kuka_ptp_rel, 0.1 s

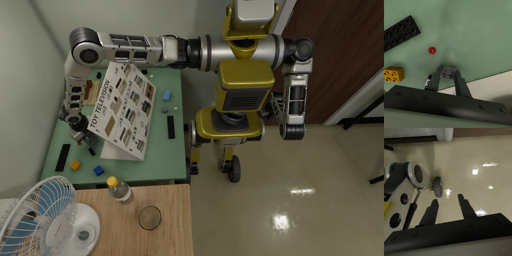R joints -50 0 12 118 10 -69 -21, 89 -280 598, 0 0 -100, 18 -98 0, 48. L joints 34 120 -130 88 4 27 -62, -92 623 782, 0 0 -100, 77 -64 0, 31. Torso joints 382. Base. Camera -579 238 1677, 51 -7 -86, -7 -100 4

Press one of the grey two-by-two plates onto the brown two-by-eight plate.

L: PTP_REL {A1 -2.67, A2 1.49, A3 3.11, A4 1.10, A5 -1.46, A6 0.85, A7 -0.08}
L: GRIP(20.8)
